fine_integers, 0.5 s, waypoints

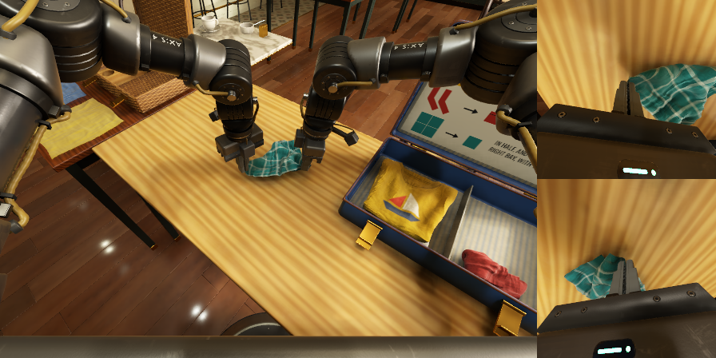R 554 -104 68, 1 8 -100, -99 11 0, 2. L 548 71 67, 0 0 -100, 57 -82 0, 2. Base. Head 0 52. Camera 125 -1 554, 61 0 -79, 0 -100 0
55355,-10358,6781,-20593,22946,791,210,54788,7063,6661,-29956,-9328,26,172,0,0,0,11,9091

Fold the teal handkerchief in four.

53856,-10173,12188,-21442,22256,905,0,53626,7858,12099,-30528,-7253,-7,302,-1,0,1,17,9092
